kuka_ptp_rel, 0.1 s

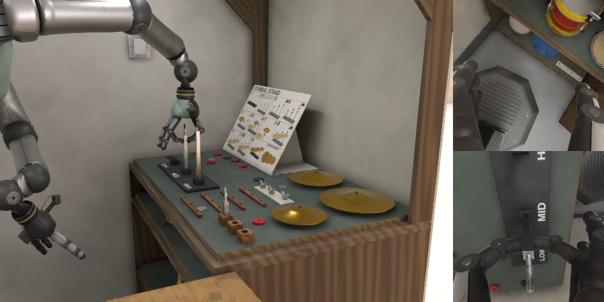R joints 96 -7 -126 48 -67 30 -22, 635 -14 935, -5 0 -100, -99 16 5, 6, tips 0 -14 128, 23 78 145, 0 10 130, -23 78 145. L joints 17 -4 -97 82 -67 -106 -85, 208 -80 700, 53 15 -83, 37 -93 6, 126, tips 0 76 145, 23 -74 147, 0 -74 147, -23 -74 147. Torso joints 794. Base. Camera -20 -1272 1254, 53 81 -24, 84 -55 -1

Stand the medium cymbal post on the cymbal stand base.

R: PTP_REL {A1 -0.16, A2 -0.20, A3 -0.18, A4 -0.41, A5 0.06, A6 0.15, A7 -0.12}
R: GRIP(0.0)
